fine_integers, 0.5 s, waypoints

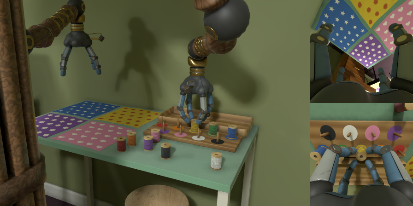R 685 -239 855, 0 0 -100, 71 71 0, 45, tips 0 -32 179, 33 0 179, 0 32 179, -33 0 179. L 662 334 1016, 0 0 -100, 0 -100 0, 195, tips 0 110 179, 110 0 179, 0 -110 179, -110 0 179. Base. Camera -404 -599 1232, 86 43 -27, 45 -89 0
68531,-23903,85459,12048,28976,25,4526,0,-3245,17872,3254,19,17937,-32,3240,17902,-3306,4,17933,66180,33431,101631,-31411,-1,36,19540,0,10977,17883,10971,2,17885,4,-10975,17883,-10981,3,17880,0,0,0

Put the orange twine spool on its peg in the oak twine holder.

65813,-21571,87907,12063,28985,7,4922,0,-3503,17871,3460,19,17938,-32,3448,17902,-3462,5,17933,66174,33426,101634,-31412,-1,16,19540,0,10977,17883,10971,2,17885,4,-10975,17883,-10981,3,17881,9,3,1
